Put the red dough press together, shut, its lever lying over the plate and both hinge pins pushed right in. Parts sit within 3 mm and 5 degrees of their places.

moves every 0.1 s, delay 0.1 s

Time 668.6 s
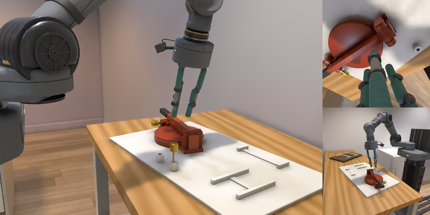C515 R514562465480596517532523408036e489466417

R499498469501527521500
R499498469500527522500
R499498469498526523500
R499498469497524524500
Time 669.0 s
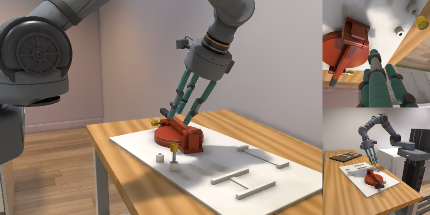C515 R513561452462587531485528405036e497468404

R500497470496523525500
R500498469494522526500
R500499468493521527500
R499500469492520527500
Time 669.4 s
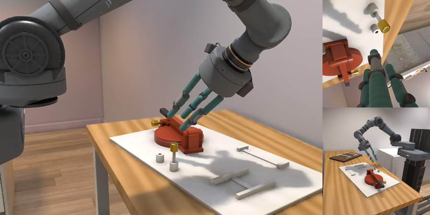C515 R513560439445572543446509417036e506474393

R499502469491518528500
R500508470491516528500
R500515472491514527500
R500521480493509520500
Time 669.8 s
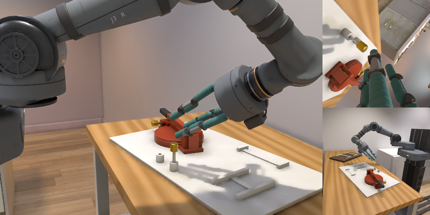C515 R513561425433552553428473436036e516487382

R499522489496504511500
R499515497
hold
hold
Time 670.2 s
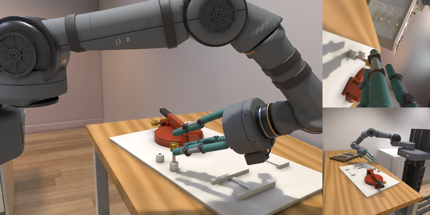C515 R513569419428542556430454445036e520501378

hold
R501500510
R501501520
R496503520
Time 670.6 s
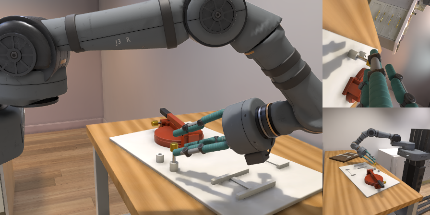C515 R513569421429542556430455445036e520501379

R491506513
R491506507
R493504505
hold
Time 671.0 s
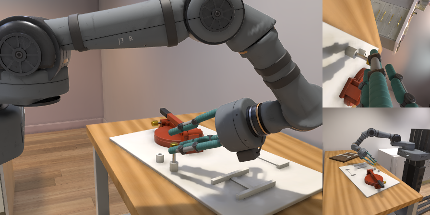C515 R510571427428542555430455444036e520500383

hold
R500500500
R500500500500501500476
hold
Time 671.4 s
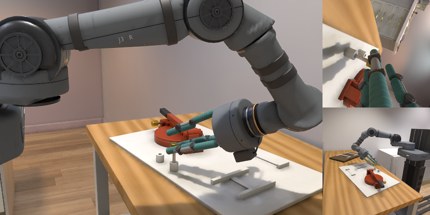C515 R510572428428542556430455444036e520500384

hold
hold
hold
hold
